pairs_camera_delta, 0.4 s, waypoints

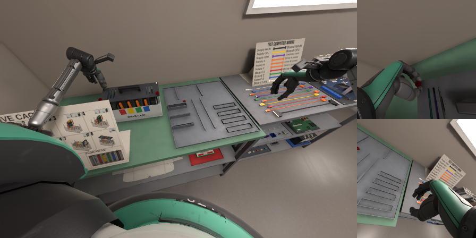R 436 -108 522, 1 65 76, 2 -76 65, 28, tips 15 25 124, 24 68 125, 7 68 125, -10 40 66, -21 39 60. L -411 -179 658, -2 65 76, 52 66 -55, 13, tips 15 -30 124, 24 -57 126, 6 -60 125, -10 -40 66, -21 -39 60. Base. Head 17 49. Camera 570, -1 -64 -77

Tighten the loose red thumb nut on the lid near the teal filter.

R: position x=+1 y=+0 z=+0 thumb thumb_x=+0 thumb_y=+0 thumb_z=+0 index index_x=+0 index_y=-1 index_z=+0 middle middle_x=+0 middle_y=+0 middle_z=+0 ring ring_x=+0 ring_y=+0 ring_z=+0 little little_x=+0 little_y=+0 little_z=+0 | L: position x=+2 y=-1 z=-1 rotation rx=+0.0 ry=+33.3 rz=+39.0 grip=-13 thumb thumb_x=+2 thumb_y=-12 thumb_z=-3 index index_x=-1 index_y=+6 index_z=-2 middle middle_x=-1 middle_y=+7 middle_z=-2 ring ring_x=+0 ring_y=+0 ring_z=-4 little little_x=+1 little_y=-1 little_z=-4 | base forward=+0 left=+0 turn_left=+0.0 | head pan=+0.0 tilt=-0.1
